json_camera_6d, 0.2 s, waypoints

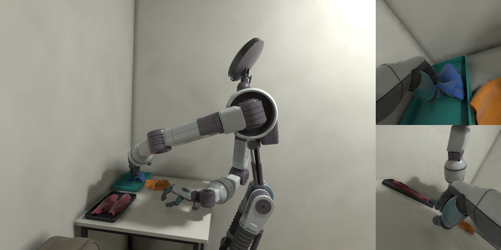R -124 439 1466, -69 60 41, -58 -79 20, 20, tips 21 38 154, 30 78 155, 6 78 154. L -392 387 1872, -13 92 36, 31 39 -87, 5, tips 22 -46 153, 30 -71 154, 6 -72 154. Base. Camera 704, 6 -99 -14
{"right": {"position": [-0.124, 0.439, 1.466], "rotation": [-0.442, 0.096, -0.892, -0.577, -0.792, 0.201], "gripper": 0.020, "thumb": [0.021, 0.038, 0.154], "index": [0.030, 0.078, 0.155], "middle": [0.006, 0.078, 0.154]}, "left": {"position": [-0.392, 0.387, 1.872], "rotation": [0.940, 0.001, 0.342, 0.315, 0.388, -0.866], "gripper": 0.005, "thumb": [0.022, -0.046, 0.153], "index": [0.030, -0.071, 0.154], "middle": [0.006, -0.072, 0.154]}, "base": [0.000, 0.000, 0.000]}

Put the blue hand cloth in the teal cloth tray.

{"right": {"position": [-0.124, 0.438, 1.466], "rotation": [-0.442, 0.096, -0.892, -0.577, -0.792, 0.201], "gripper": 0.020, "thumb": [0.021, 0.038, 0.154], "index": [0.030, 0.078, 0.154], "middle": [0.006, 0.078, 0.154]}, "left": {"position": [-0.392, 0.387, 1.870], "rotation": [0.939, 0.008, 0.343, 0.316, 0.367, -0.875], "gripper": 0.016, "thumb": [0.021, -0.040, 0.153], "index": [0.030, -0.076, 0.155], "middle": [0.006, -0.076, 0.155]}, "base": [0.000, 0.000, 0.000]}
